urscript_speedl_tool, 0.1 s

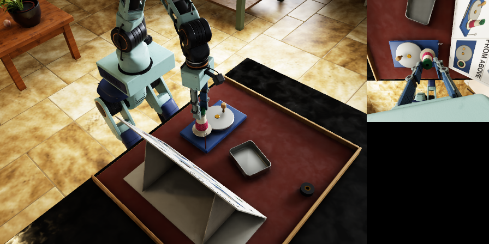R -4 779 775, 1 100 0, -50 0 -86, 37. Base. Camera 1853, -6 73 68, 100 8 0

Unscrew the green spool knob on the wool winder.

speedl(in_tool([0.000, 0.000, 0.000, 0.01, 0.00, 0.02]), a=5)
rq_move(216)
set_base([0.000, 0.000, 0.00])
